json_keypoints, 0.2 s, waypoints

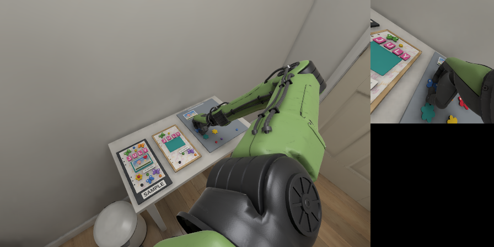R 376 -516 -4, 4 5 -100, 95 -31 2, 5, tips 18 32 106, 18 60 108, 7 43 71, -10 40 64. Base. Head -51 48. Camera 99 -62 645, 42 -52 -75, -78 -63 0
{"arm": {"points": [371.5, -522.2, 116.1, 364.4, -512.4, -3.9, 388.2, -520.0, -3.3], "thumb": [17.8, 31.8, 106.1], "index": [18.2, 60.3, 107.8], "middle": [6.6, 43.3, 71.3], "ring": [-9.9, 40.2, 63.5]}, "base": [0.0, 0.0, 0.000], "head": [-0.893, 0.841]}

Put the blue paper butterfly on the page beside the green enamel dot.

{"arm": {"points": [373.4, -493.8, 132.2, 367.2, -512.3, 13.4, 385.4, -520.1, 15.3], "thumb": [18.5, 38.5, 102.2], "index": [20.0, 50.8, 102.9], "middle": [6.7, 43.3, 64.5], "ring": [-9.8, 41.3, 57.6]}, "base": [0.2, 0.0, 0.000], "head": [-0.891, 0.841]}
